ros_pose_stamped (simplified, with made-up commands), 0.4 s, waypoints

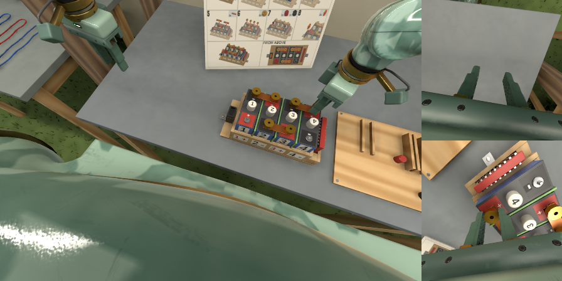R 458 -173 113, 0 1 -100, -92 38 0, 25. L 373 368 174, 0 0 -100, 13 99 0, 42. Base. Head 19 68. Camera 119 19 495, 36 12 -92, 32 -95 0
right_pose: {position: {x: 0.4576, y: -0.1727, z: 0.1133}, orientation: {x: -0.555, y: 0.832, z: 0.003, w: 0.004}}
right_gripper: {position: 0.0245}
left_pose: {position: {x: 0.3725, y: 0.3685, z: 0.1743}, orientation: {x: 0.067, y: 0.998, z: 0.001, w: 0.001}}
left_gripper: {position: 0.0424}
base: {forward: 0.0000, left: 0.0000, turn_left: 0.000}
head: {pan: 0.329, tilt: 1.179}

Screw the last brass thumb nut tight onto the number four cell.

right_pose: {position: {x: 0.4581, y: -0.1727, z: 0.1118}, orientation: {x: -0.136, y: 0.991, z: 0.003, w: 0.000}}
right_gripper: {position: 0.0003}
left_pose: {position: {x: 0.3727, y: 0.3682, z: 0.1742}, orientation: {x: 0.067, y: 0.998, z: 0.001, w: 0.000}}
base: {forward: -0.0001, left: 0.0000, turn_left: 0.000}
